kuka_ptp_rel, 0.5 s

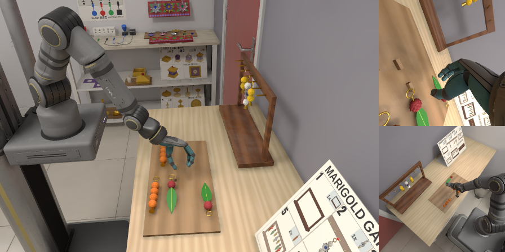R joints 46 30 22 129 -4 -22 -42, 467 -160 81, 14 -34 -93, 98 17 9, 33, tips 12 17 104, 18 62 105, 3 62 105. Torso joints 588. Base. Camera 449 -884 703, 6 84 -55, 100 -8 -2

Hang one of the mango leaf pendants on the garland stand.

PTP_REL {A1 2.06, A2 1.22, A3 -1.87, A4 -0.39, A5 2.59, A6 3.74, A7 3.07}
GRIP(32.8)
